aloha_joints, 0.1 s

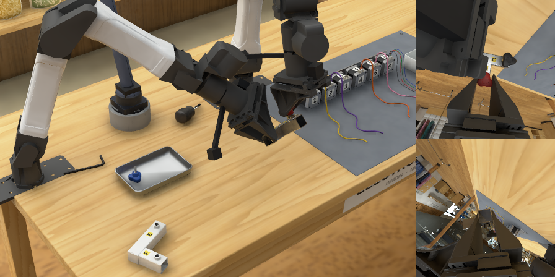R joints 60 19 108 -1 91 -59, 353 134 98, 42 70 -58, -69 -17 -71, 25. L joints 21 5 92 71 96 33, 348 184 152, 24 3 -97, -22 98 -3, 29. Camera 1216 -700 986, -63 49 -60, 60 80 2
[0.367, 0.083, 1.599, 1.238, 1.682, 0.580, 0.38, 1.054, 0.325, 1.884, -0.020, 1.587, -1.034, 0.33]

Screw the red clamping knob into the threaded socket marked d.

[0.419, 0.148, 1.527, 1.301, 1.761, 0.488, 0.53, 1.054, 0.325, 1.884, -0.020, 1.587, -1.034, 0.19]
